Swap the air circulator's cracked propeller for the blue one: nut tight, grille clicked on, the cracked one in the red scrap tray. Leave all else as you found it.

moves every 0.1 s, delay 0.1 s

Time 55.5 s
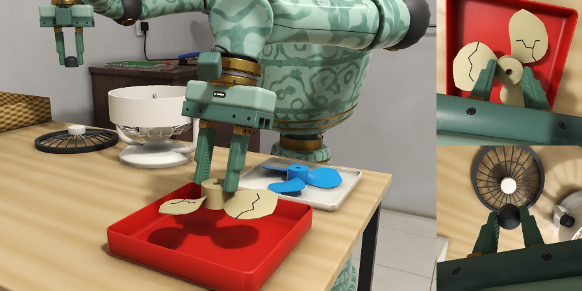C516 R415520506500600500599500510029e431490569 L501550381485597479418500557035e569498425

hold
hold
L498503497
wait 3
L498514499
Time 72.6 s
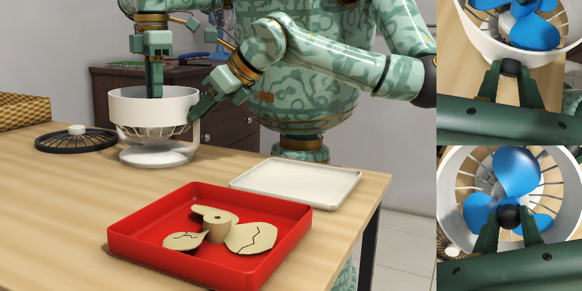C516 R468534475500600500533500406029e446488542 L490543463437571532546500589025e591524439

R498503497500562500500
R498503497500562500500
R498503497500561500500
R498503497500562499500
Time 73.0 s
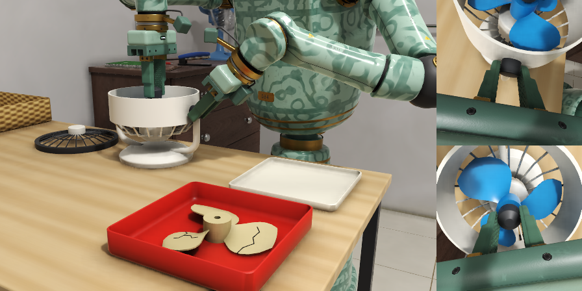C516 R468534475500600500447500415029e445481542 L490543463437571533547500589025e591524439

R498503497500562499500
R498503497500562500500
R498503497501561500500
R498503497500561500500
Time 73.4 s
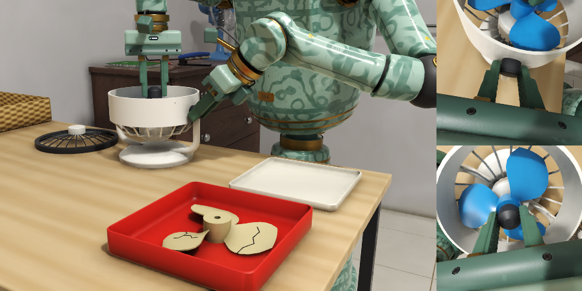C516 R467534475500600500401500489029e445473541 L490543463437571533547500588025e591524439

R498503497500562500500
R498503497500562500500
R499503497500561500500
R499503497500561500500
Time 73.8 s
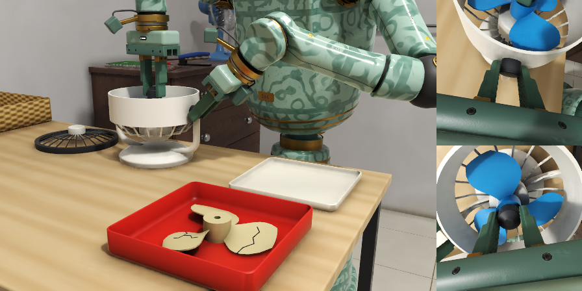C516 R467534475500600500429500571029e446466540 L490543463437571533547500588025e591524439

R499503497500558500500
R499503497500537500500
hold
R499503497500502500500
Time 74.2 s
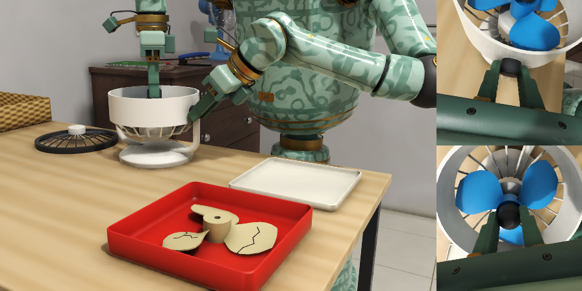C516 R467534475500600500488500599029e448460539 L490543463437571533547500588025e591524439

hold
hold
R498502498500500500500
hold
hold
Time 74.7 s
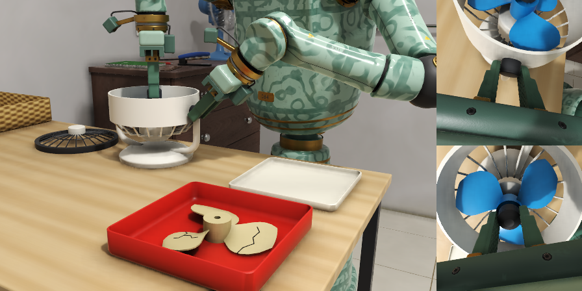C516 R467534475500600500489500599029e448460539 L490543463437571533547500588025e591524439

hold
R498502499500500500500
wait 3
R498502498500499500511
R499502498500497500500
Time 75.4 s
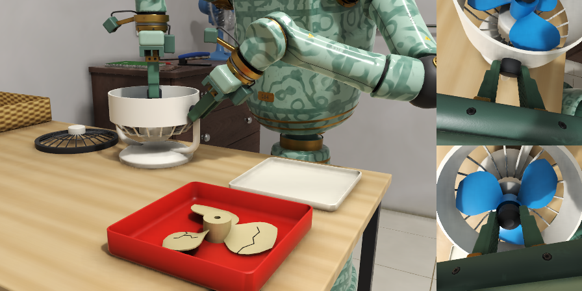C516 R467534475500600500489500599029e448460539 L490543463437571533547500588025e591524439

R499502497500491500500
R499501496500472499500
R499501497500451499500
R499502498500441500500
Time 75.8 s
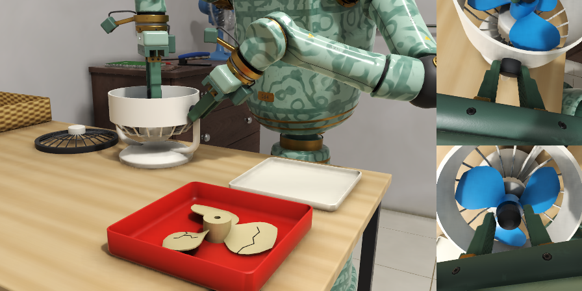C516 R467534475500600500462500592040e448462539 L490543463437571533547500588025e591524439

R499502497500439500500
R499502497500438500500
R499502497500438500500
R499501498500439500500
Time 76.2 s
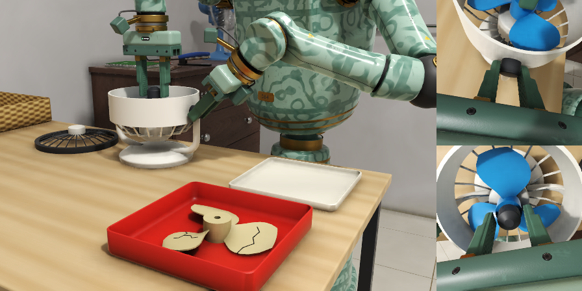C516 R467534475500600500404500528040e445470541 L490543463438571533547500588025e591524439

R499501498500439500500
R499502497500438500500
R499502497500438500500
R498502497500439500500
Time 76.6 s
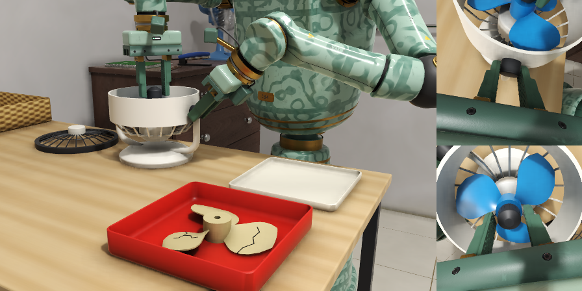C516 R467534475500600500418500442040e444477541 L490543463438571533547500588025e591524439

R498502498500439500500
R499502498500439500500
R499502497500439500500
R499502497499439500500
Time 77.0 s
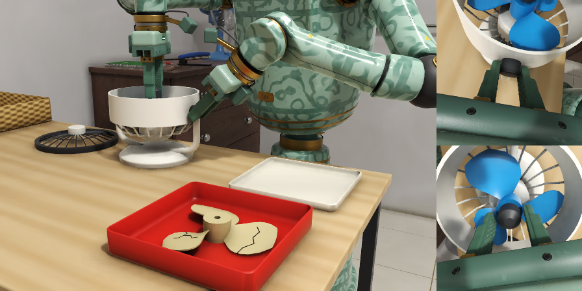C516 R467534475500600500494500400040e445484542 L490543463438571533547500588025e591524439

R499502497499438499500
R499501497500438500500
R499502497500439500500
R499502497500439500500
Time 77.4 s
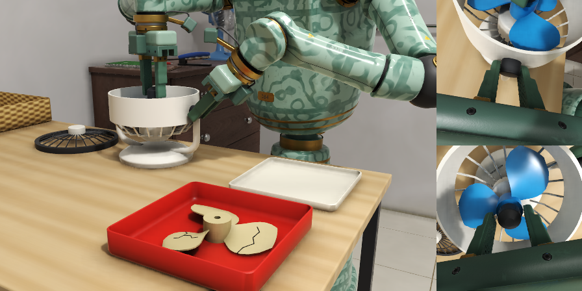C516 R467534475500600500574500433040e446490542 L490543463438571533547500588025e591524439

R498502497500438500500
R498502497499438500500
R498502497499443500482e502511502
R499501497500466500500
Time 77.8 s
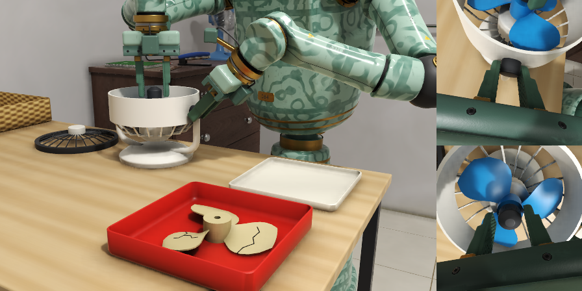C516 R467534475500600500599500516040e449497541 L490543463438571533547500588025e591524439

R499502496500494500500
R498502497500525500500
R498502497500549500500
R498502497500560500492
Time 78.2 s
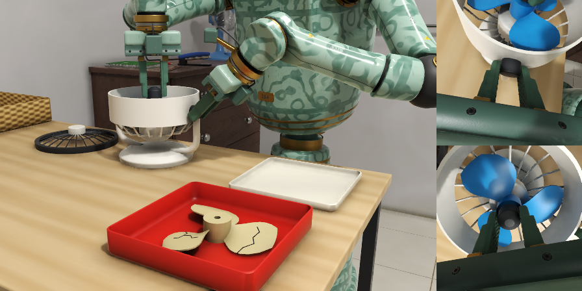C516 R467534475500600500599500511028e450498541 L490543463438571533547500588025e591524439

R498502497500562500500
R498501497500562500500e490479504
R498501497500562500500
R498501497500562500500
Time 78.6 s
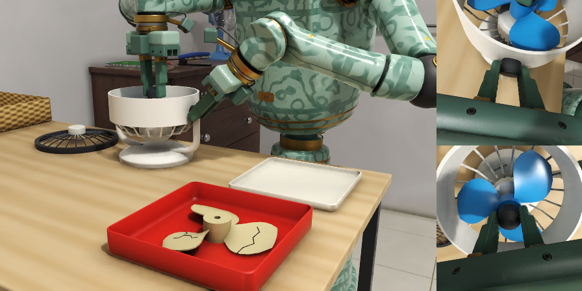C516 R468534475500600500571500429028e447492542 L490543463438571533547500588025e591524439

R498501497501562500500
R498501497501562500500
R498501497500562500500
R498501498500561500500
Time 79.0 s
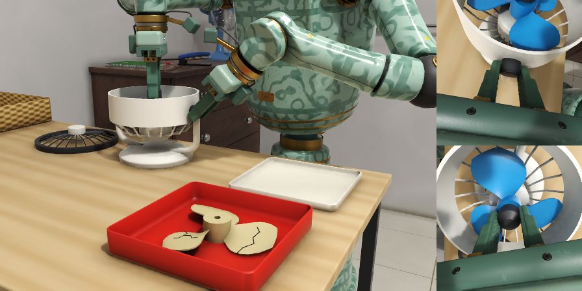C516 R467534475500600500488500401028e445485542 L490543463438571533547500588025e591524439

R498501498500561500500
R498501498501562500500
R498501498501562500500
R498501498500562500500
